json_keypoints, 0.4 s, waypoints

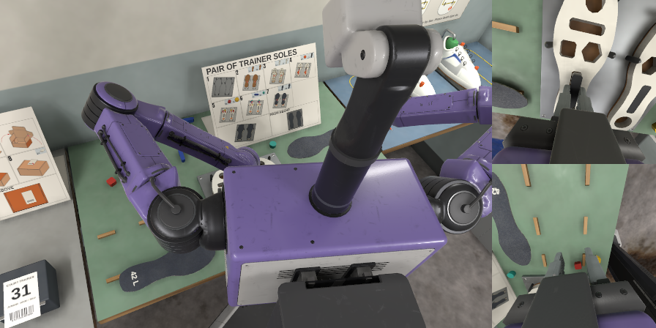R 394 -252 122, 0 0 -100, -89 -46 0, 42. L 302 107 57, 0 0 -100, 32 -95 0, 17. Base. Camera -231 190 968, 60 -10 -79, -10 -99 5
{"right": {"points": [393.9, -252.7, 242.0, 421.6, -238.3, 122.1, 366.8, -266.7, 122.0]}, "left": {"points": [302.1, 107.3, 176.6, 308.1, 90.0, 56.6, 296.5, 124.9, 56.6]}, "base": [0.0, 0.0, 0.000]}

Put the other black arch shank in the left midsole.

{"left": {"points": [302.4, 107.2, 166.5, 309.9, 85.1, 46.5, 295.2, 129.4, 46.5]}, "base": [0.0, 0.0, -0.001]}
